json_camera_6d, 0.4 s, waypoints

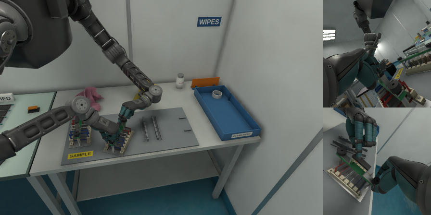R -225 144 863, -5 78 63, 100 7 -1, 15, tips 15 26 125, 15 67 125, 6 45 63, -10 43 55. L -195 65 916, -52 85 3, 45 25 86, 0, tips 21 -44 80, 17 -51 126, 6 -44 74, -10 -40 66. Base. Camera 1568, 5 -77 -63
{"right": {"position": [-0.225, 0.144, 0.863], "rotation": [0.052, -0.626, 0.778, 0.997, 0.072, -0.009], "gripper": 0.015, "thumb": [0.015, 0.026, 0.125], "index": [0.015, 0.067, 0.125], "middle": [0.006, 0.045, 0.063], "ring": [-0.010, 0.043, 0.055]}, "left": {"position": [-0.195, 0.065, 0.916], "rotation": [-0.721, -0.462, 0.517, 0.453, 0.250, 0.856], "gripper": 0.000, "thumb": [0.021, -0.044, 0.080], "index": [0.017, -0.051, 0.126], "middle": [0.006, -0.044, 0.074], "ring": [-0.010, -0.040, 0.066]}, "base": [0.000, 0.000, 0.000]}

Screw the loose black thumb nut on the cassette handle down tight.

{"right": {"position": [-0.233, 0.131, 0.876], "rotation": [0.061, -0.625, 0.778, 0.997, 0.077, -0.016], "gripper": 0.015, "thumb": [0.015, 0.026, 0.124], "index": [0.015, 0.067, 0.125], "middle": [0.006, 0.044, 0.067], "ring": [-0.010, 0.042, 0.059]}, "left": {"position": [-0.197, 0.072, 0.921], "rotation": [-0.717, -0.470, 0.515, 0.458, 0.239, 0.856], "gripper": 0.000, "thumb": [0.021, -0.044, 0.080], "index": [0.019, -0.039, 0.121], "middle": [0.007, -0.043, 0.075], "ring": [-0.010, -0.040, 0.066]}, "base": [0.000, 0.000, 0.000]}
